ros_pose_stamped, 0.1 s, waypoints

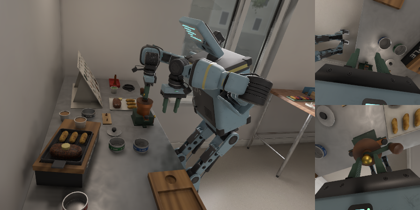R 482 -9 180, 1 0 -100, -19 -98 0, 36. L 454 266 223, 1 0 -100, 100 -3 1, 46. Base. Camera 858 1019 637, -37 -83 -43, -93 33 16
right_pose: {position: {x: 0.4823, y: -0.0088, z: 0.1803}, orientation: {x: 0.995, y: -0.097, z: 0.003, w: 0.002}}
right_gripper: {position: 0.0359}
left_pose: {position: {x: 0.4539, y: 0.2664, z: 0.2233}, orientation: {x: 0.717, y: 0.697, z: 0.002, w: 0.003}}
left_gripper: {position: 0.0455}
base: {forward: 0.0000, left: 0.0000, turn_left: 0.000}

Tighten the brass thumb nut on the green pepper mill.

right_pose: {position: {x: 0.4821, y: -0.0090, z: 0.1800}, orientation: {x: 0.990, y: 0.138, z: 0.004, w: 0.001}}
left_pose: {position: {x: 0.4537, y: 0.2667, z: 0.2233}, orientation: {x: 0.717, y: 0.697, z: 0.003, w: 0.005}}
base: {forward: -0.0001, left: -0.0006, turn_left: 0.001}
